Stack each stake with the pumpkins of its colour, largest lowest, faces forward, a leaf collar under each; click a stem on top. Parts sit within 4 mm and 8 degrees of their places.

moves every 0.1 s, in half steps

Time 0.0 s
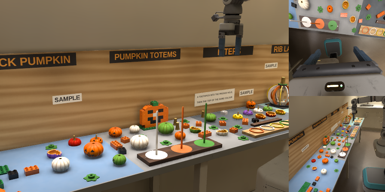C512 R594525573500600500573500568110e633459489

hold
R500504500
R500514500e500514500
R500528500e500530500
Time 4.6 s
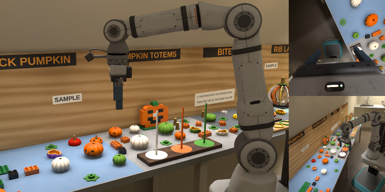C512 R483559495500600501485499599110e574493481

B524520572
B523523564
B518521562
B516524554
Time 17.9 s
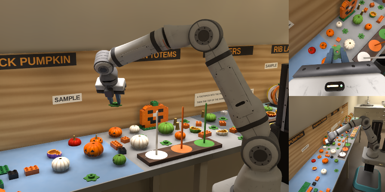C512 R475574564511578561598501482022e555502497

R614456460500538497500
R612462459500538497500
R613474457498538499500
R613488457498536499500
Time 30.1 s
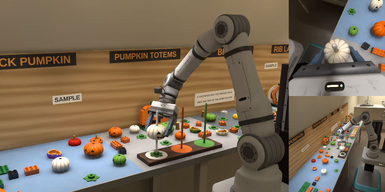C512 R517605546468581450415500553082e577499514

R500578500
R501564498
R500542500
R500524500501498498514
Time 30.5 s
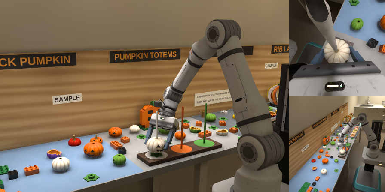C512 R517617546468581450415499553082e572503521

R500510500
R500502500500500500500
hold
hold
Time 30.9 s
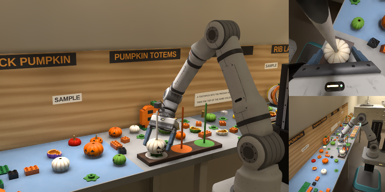C512 R517618546469581450415500553096e571503521

hold
R505480509503502500500
R511458519505508497500
R509428520512524492500
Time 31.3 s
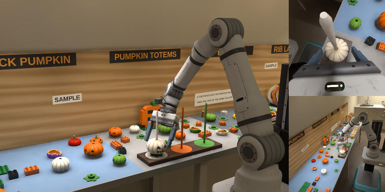C512 R518612548468583454418500557096e574501519

R500410516517538485500
R483410499519550482500
R464428484517554482460
R448452469512558484460
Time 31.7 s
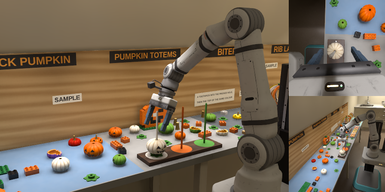C512 R514595547466591477443499582089e583494501

R437466460508560486460
R428480453503560490460
R421488448501560493462
R420496444500562497500
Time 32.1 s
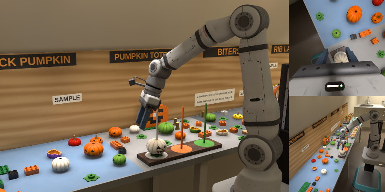C512 R498591537467594495483499598053e584492492

R419498441499562502500
R421502442499560504500
R424506445499556507500
R428508446500552510500
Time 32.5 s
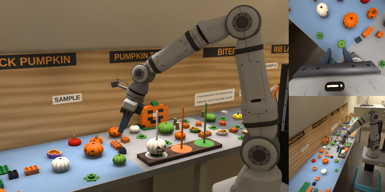C512 R482592525465593510524499597038e579493490

R433510449501550511500
R439514454501548511500
R442516457503546512500
R444520458506544512500
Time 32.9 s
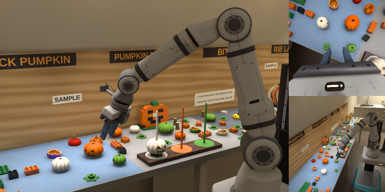C512 R469595516464590525555500583038e571495488

R447528458508542512500
R451540461510542513500
R459550465513540516500
R466558473513534516500
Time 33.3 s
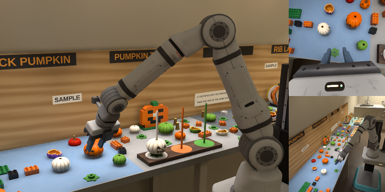C512 R459604508465583543577499564038e557500483

R477562481513526513500
R487550490511516509500
R497534495506508505500
R501516498
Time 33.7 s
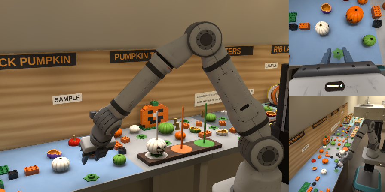C512 R457613506465579551583500556038e547505479

hold
hold
hold
R500516503
R500534503
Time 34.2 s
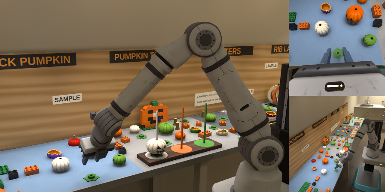C512 R457614506465579551583500556038e546506479

R500550503
R502554501
R502546501
R500532500
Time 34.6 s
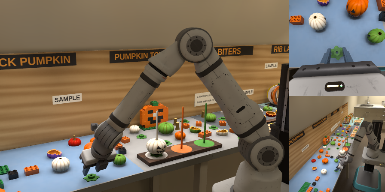C512 R457624506465579551583500556038e540510479

R503516500
hold
hold
hold
R499500502500502500482
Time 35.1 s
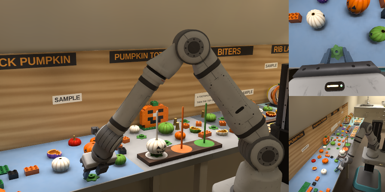C512 R457627506465579551583500556038e538511479

hold
R500500500
hold
hold
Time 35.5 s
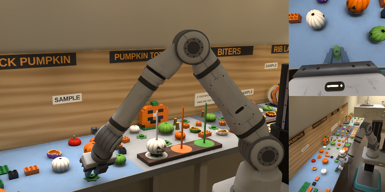C512 R457627506466579551583500555023e538511479

hold
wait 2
R503480502500500500505
R508456506500502500500
R526430518500510500500
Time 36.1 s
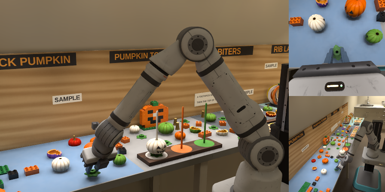C512 R458621507466579552584500554023e541509479

R542414531500516500500
R557408540500520500500
R565412547500524500500
R570420550500526500500
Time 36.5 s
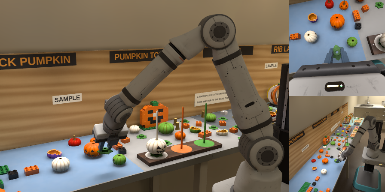C512 R470603516474579556591501541023e557500482

R571422552500526500500
R575424554501526498500
R576426555501528498500
R576428555501528498500
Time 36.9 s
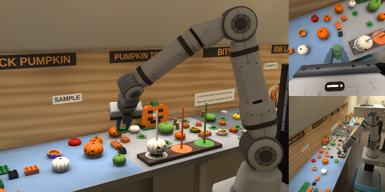C512 R486587527485579560597501523023e573494484

R579430555501528498500
R580432556500528500500
R581434559500528500500
R581440559501526498500
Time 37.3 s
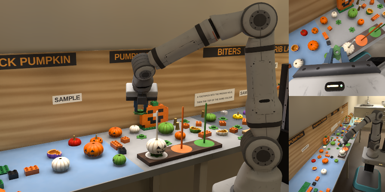C512 R503573539497579561600501504023e587492484

R579452558501524498500
R570476550501518498500
R557500540501512498500
R534516525
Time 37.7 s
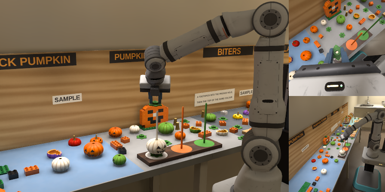C512 R516569548504579561600500493023e596491483

R514520511
R503516502500502500500
hold
R500500500
hold
R500500500
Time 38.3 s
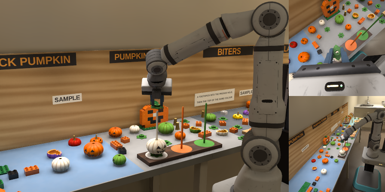C512 R518572549505579561600500491023e596491483

R500510500
R500518500
R500522500
R500522500
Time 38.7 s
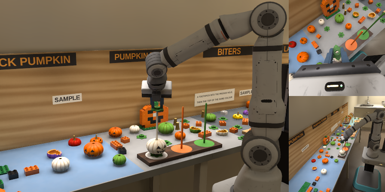C512 R518574549505579561600500491023e594491483

R500526500
R500536500
R500556500
R500574500
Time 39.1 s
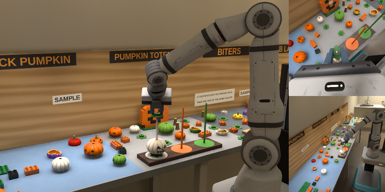C512 R518583549505579562600500491023e591491485

R498582499
R498582499500500500505
R500572500
R500560500
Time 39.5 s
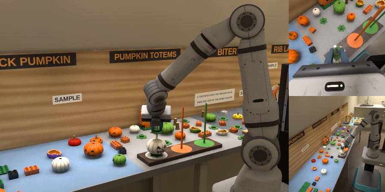C512 R518600549506578562600500491022e580493489

R500540500
R500522500499500502513
R500508500
R500502500500500500500
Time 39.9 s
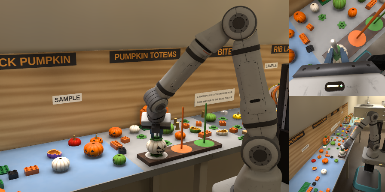C512 R518605549505579561600501491022e576494490

hold
hold
hold
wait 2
R500500500500500500496
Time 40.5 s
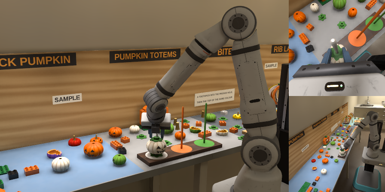C512 R518606549505579562600500491035e576494490

hold
R500500500500500500496
R501500498500500500496
R501500498500500500496
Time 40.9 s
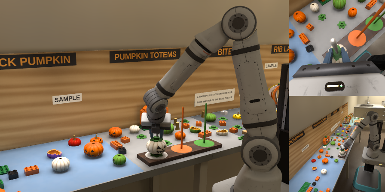C512 R518606549505579562600500491025e576494490

R500498500500500500496
R500498500500500500496
R500500500500500500497
hold
hold
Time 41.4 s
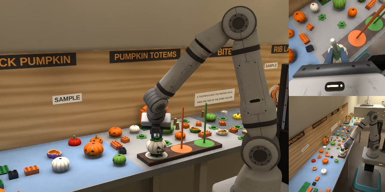C512 R518606549505579562600500491022e576494490

hold
R499500502500484500500
R497500500500468500500
R498498499500462500500
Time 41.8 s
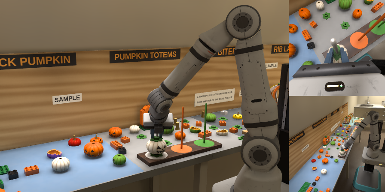C512 R517606549498579562600500502022e579493489

R498498499500468500513
R498498499500480500500
R500500500
hold
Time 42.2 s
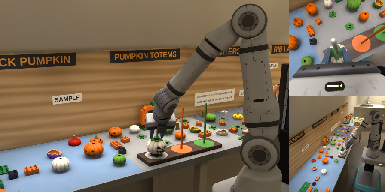C512 R517605549489579561598500518035e583492488

hold
hold
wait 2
R501484486497498500500
R501468470496492499500
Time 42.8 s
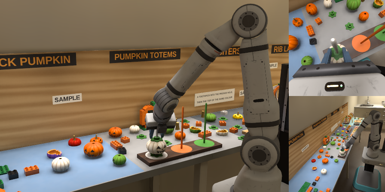C512 R517605549489579561598500518035e584492488

R487456449490476497500
R464456436484462495500
R435464438484452495500
R413476449487444494500
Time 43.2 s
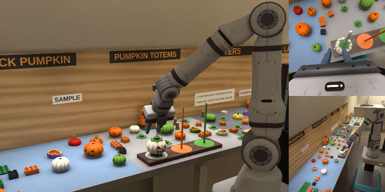C512 R511596536478585549591500541035e594491483

R396490461489440494500
R387496469494440495540
R380502474497442498540
R378506480498442499540
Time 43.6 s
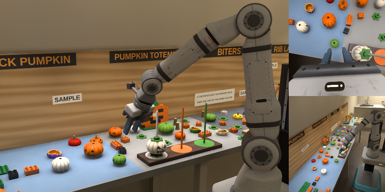C512 R488595529465588532567499575039e583492487

R378508483500444500540
R379508485500444503535
R379512485500444503500
R380514487501446506500
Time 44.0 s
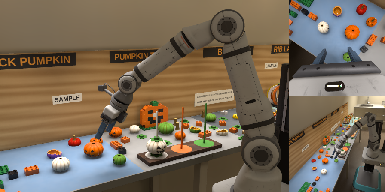C512 R463596526455588516532500595075e565497492

R382518488501446506500
R383522489501446506500
R383532489500446510500
R392542488498446512500
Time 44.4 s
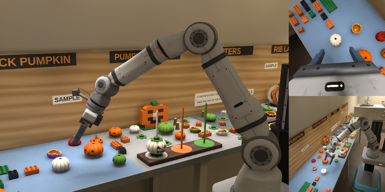C512 R439601523449586497493500600083e547507499

R416552490497454513500
R442556492497466513500
R470548496497480510500
R487534500
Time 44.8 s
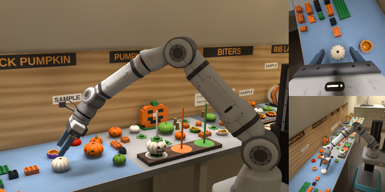C512 R425611521445581481468500595083e534517505

R499516502500498503500
R500506500
R502500501500500500500
hold
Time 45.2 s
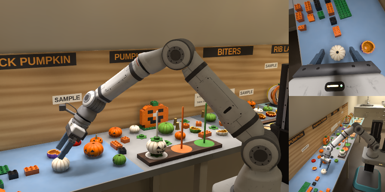C512 R425613521444581481467500594083e533518505

hold
R498516499
R498534499
R498550499
